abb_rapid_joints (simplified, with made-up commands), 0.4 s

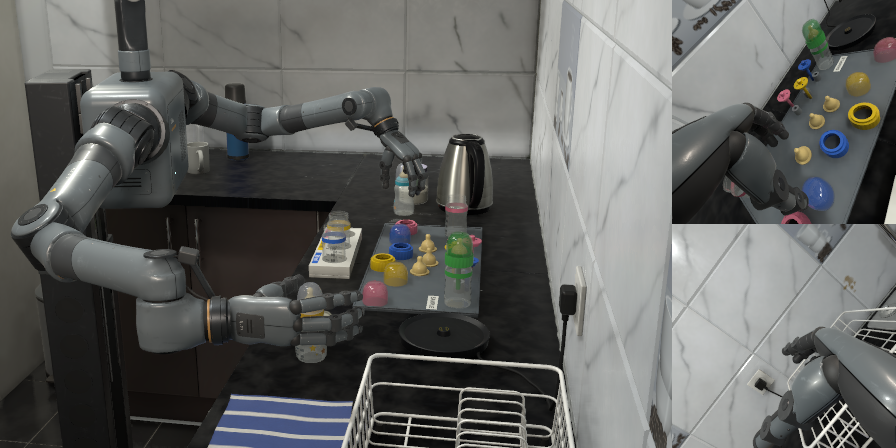R joints -28 63 44 72 149 -48 9, 434 -700 265, 75 66 1, 66 -75 0, 96, tips 17 -13 122, 29 106 123, 6 107 125, -18 107 121. L joints 40 55 -30 102 71 -69 -4, 630 200 159, -1 0 -100, -73 69 1, 72, tips 16 -2 124, 28 -90 125, 6 -91 125, -13 -40 67. Torso joints 719. Base. Camera 427 -1777 727, 2 95 -32, 100 -3 -1
T_ROB_R: MoveAbsJ [-28.4,63.1,44.2,71.6,149.3,-48.1,8.5], v10, fine, tool0;
T_ROB_R: g_MoveTo 96.0;
T_ROB_R: Set_thumb [16.9,-12.8,121.9];
T_ROB_R: Set_index [29.1,106.0,123.5];
T_ROB_R: Set_middle [5.6,107.0,124.6];
T_ROB_R: Set_ring [-18.0,106.9,121.1];
T_ROB_L: MoveAbsJ [39.7,54.6,-29.7,101.5,71.2,-69.1,-3.8], v10, fine, tool0;
T_ROB_L: g_MoveTo 72.1;
T_ROB_L: Set_thumb [16.5,-2.2,123.6];
T_ROB_L: Set_index [27.5,-90.5,124.9];
T_ROB_L: Set_middle [5.6,-91.1,124.7];
T_ROB_L: Set_ring [-13.1,-40.2,66.6];
Set_torso [718.9];
Set_base [0.0,0.0,0.0];

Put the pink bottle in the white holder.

T_ROB_R: MoveAbsJ [-28.3,63.1,44.2,71.5,149.3,-48.2,8.5], v10, fine, tool0;
T_ROB_R: Set_thumb [16.8,-12.7,121.9];
T_ROB_R: Set_index [29.1,105.9,123.5];
T_ROB_R: Set_ring [-18.0,106.8,121.1];
T_ROB_L: MoveAbsJ [50.1,47.1,-33.4,78.9,67.2,-66.3,-5.8], v300, fine, tool0;
T_ROB_L: Set_thumb [16.6,-2.3,123.5];
T_ROB_L: Set_index [27.7,-90.5,124.8];
T_ROB_L: Set_middle [5.6,-91.5,124.6];
T_ROB_L: Set_ring [-13.2,-40.5,65.8];
